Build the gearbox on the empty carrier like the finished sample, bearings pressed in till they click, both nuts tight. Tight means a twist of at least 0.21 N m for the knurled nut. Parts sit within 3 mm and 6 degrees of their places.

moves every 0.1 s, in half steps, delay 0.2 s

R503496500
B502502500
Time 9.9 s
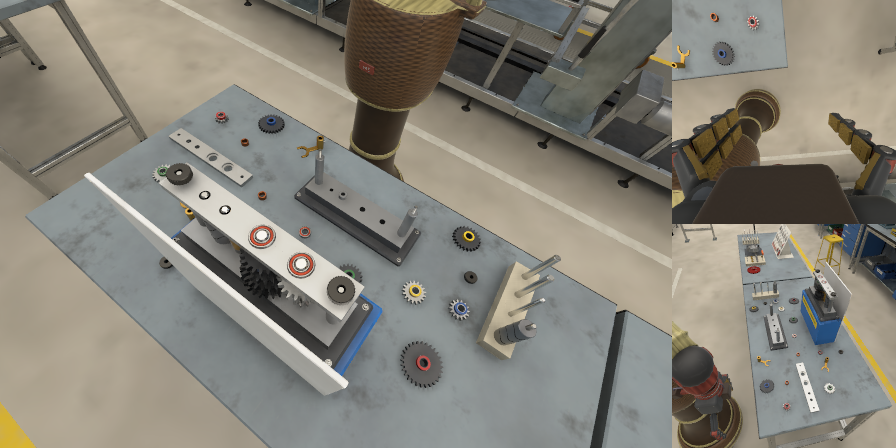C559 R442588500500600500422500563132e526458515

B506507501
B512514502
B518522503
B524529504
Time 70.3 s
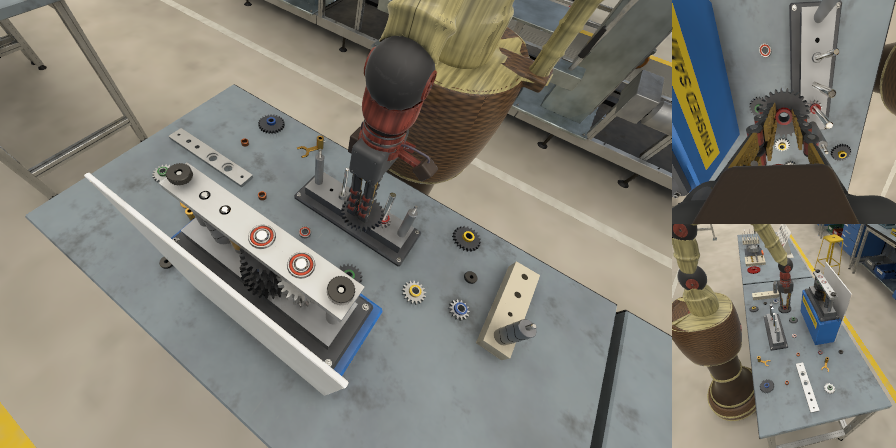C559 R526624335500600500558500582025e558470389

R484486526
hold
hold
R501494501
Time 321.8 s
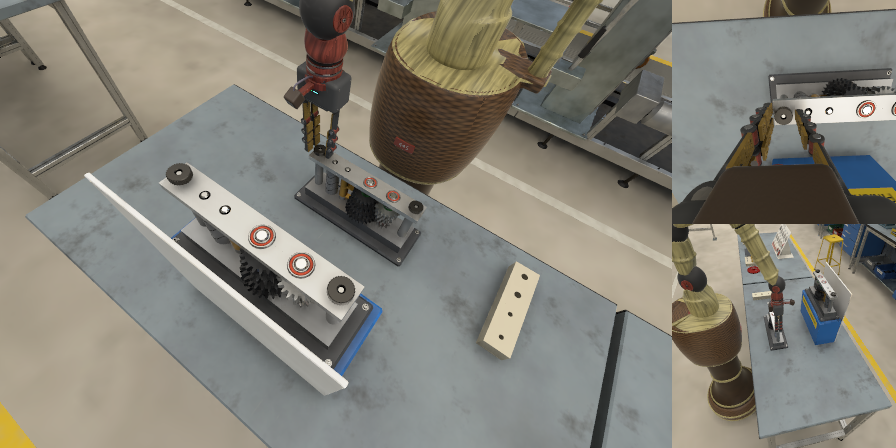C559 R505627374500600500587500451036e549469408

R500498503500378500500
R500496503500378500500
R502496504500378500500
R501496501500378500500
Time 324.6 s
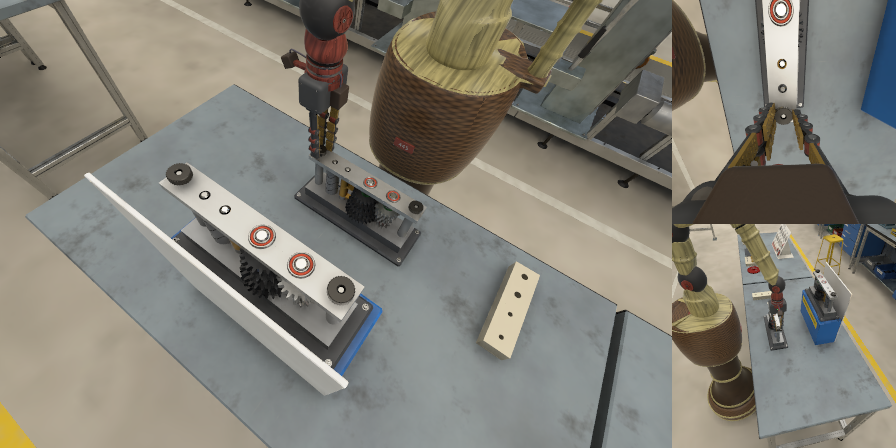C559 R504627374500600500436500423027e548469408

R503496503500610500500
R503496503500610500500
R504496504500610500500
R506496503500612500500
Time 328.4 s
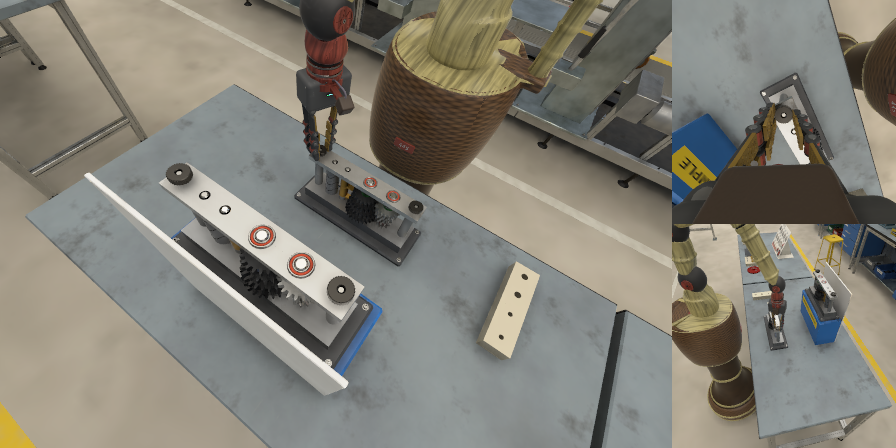C559 R505627374500600500587500549027e548469408

R500496503500498500500
hold
hold
hold
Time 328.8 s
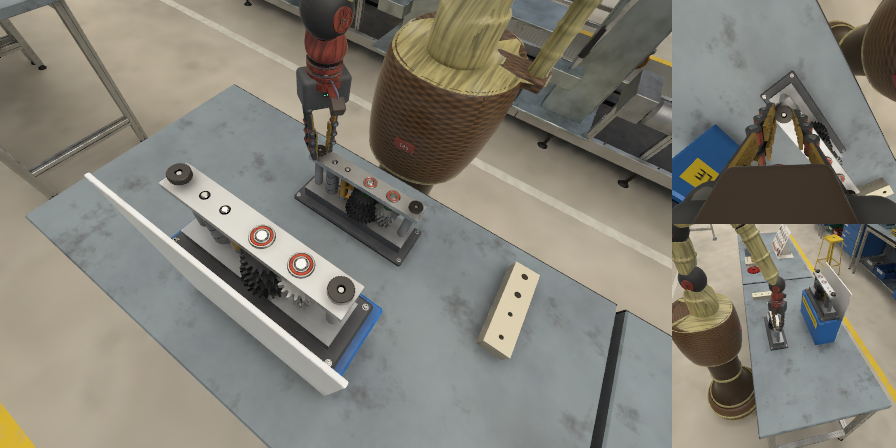C559 R504627374500600500592500539027e548469408

hold
R500498503500498500515
hold
hold
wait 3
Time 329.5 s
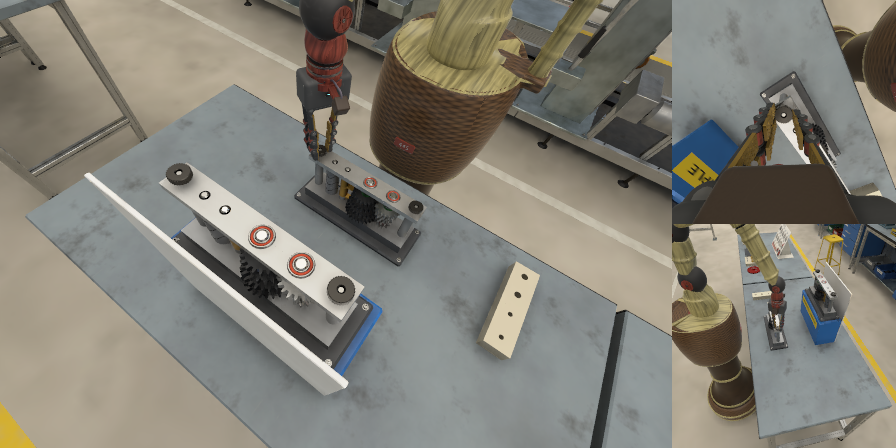C559 R504627374500600500591500542027e548469408

hold
hold
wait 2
R503472503
R506446505500500500528
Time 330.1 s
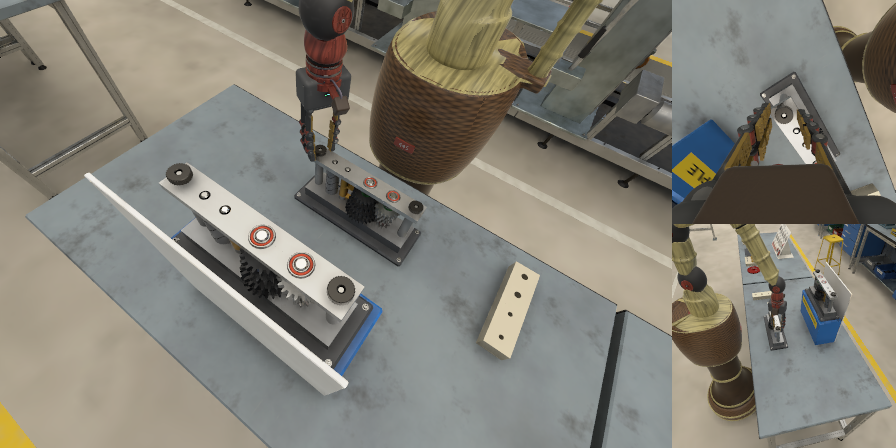C559 R504627374500600500590500543042e548469408

R511422515
R520414526
R524412536
R529422540
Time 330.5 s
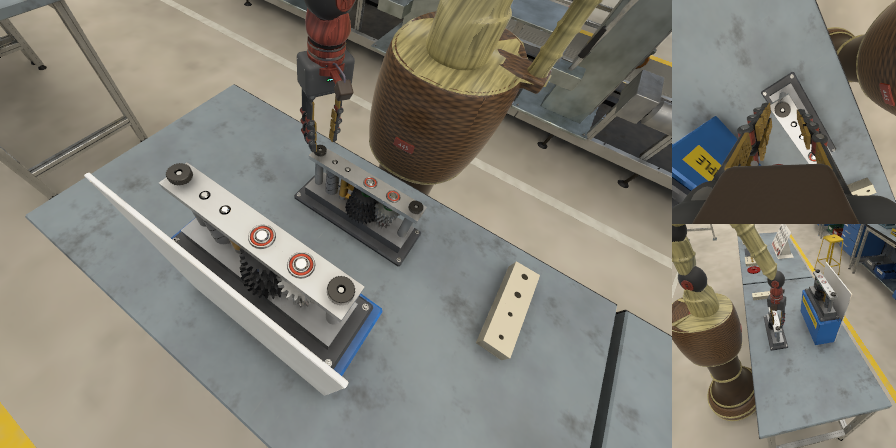C559 R505618375500600500590500543042e555464413

R524440536
R518460527
R509478514
hold
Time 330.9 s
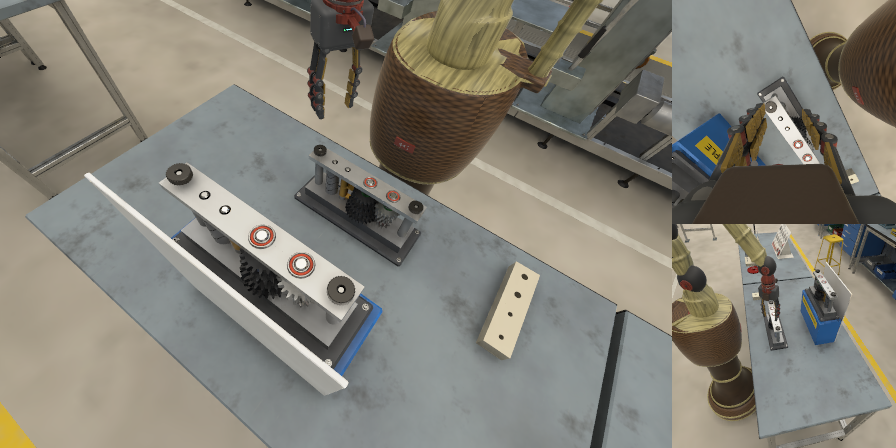C559 R511602382499600499590501543064e569456424

hold
hold
hold
hold
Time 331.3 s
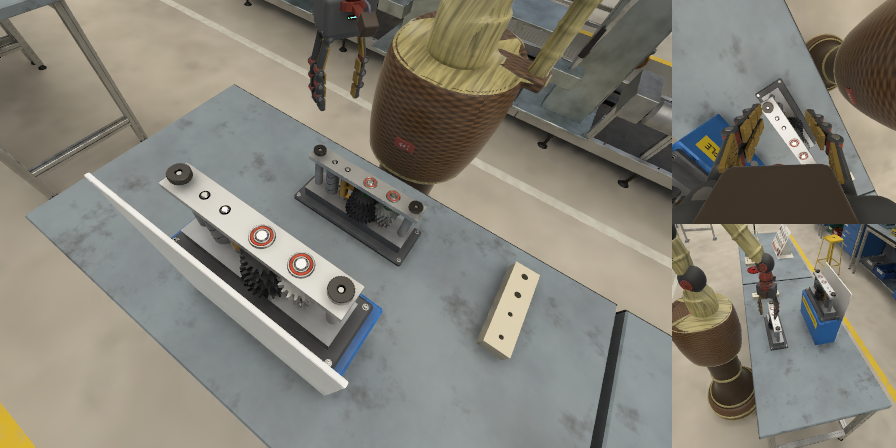C559 R512599384500600500590500543070e571455426

hold
hold
hold
hold
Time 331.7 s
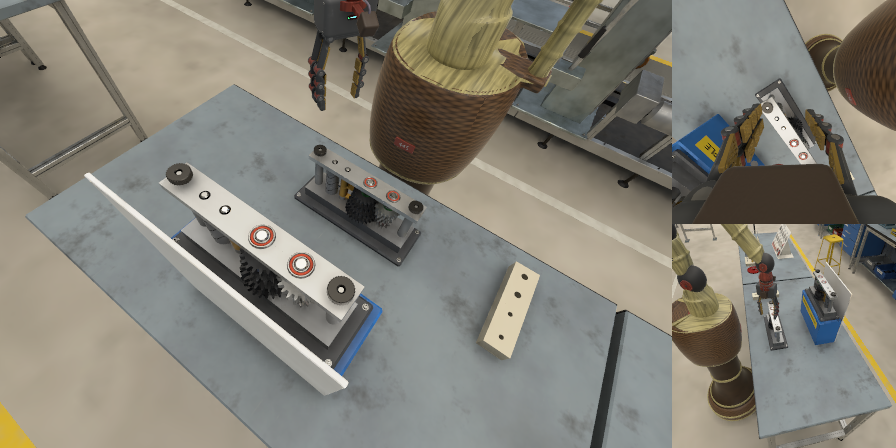C559 R512599384500600500590500543070e571455426

hold
hold
hold
hold
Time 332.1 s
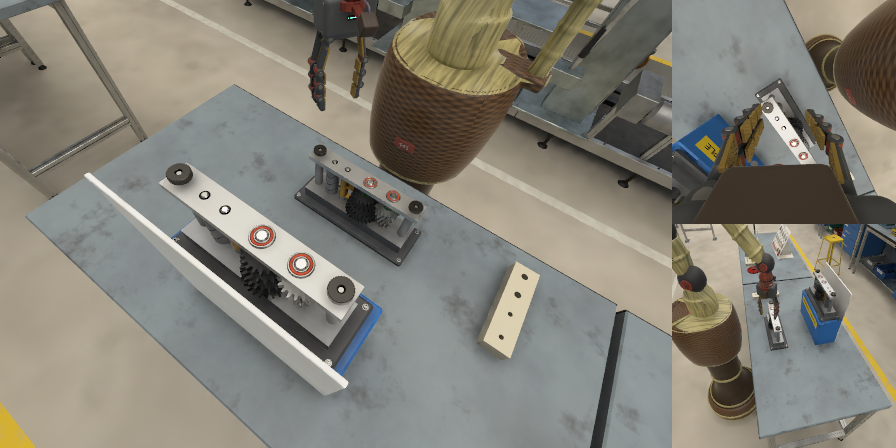C559 R512599384500600500590500543070e571455426

hold
hold
hold
hold
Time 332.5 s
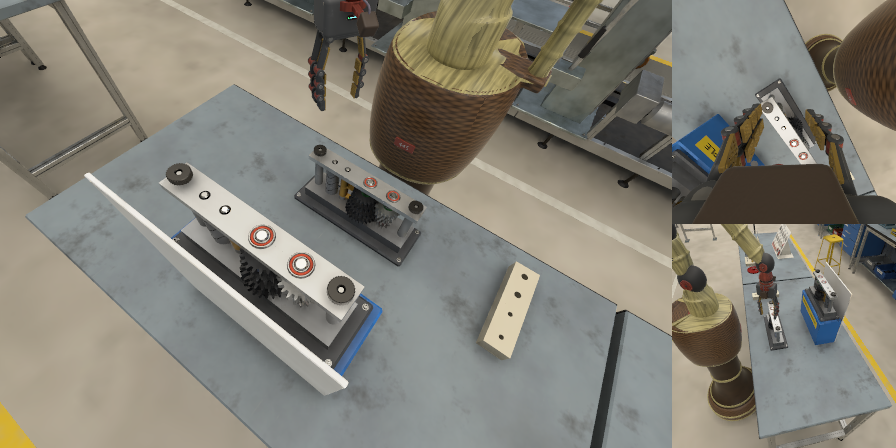C559 R512599384500600500590500543070e571455426

done
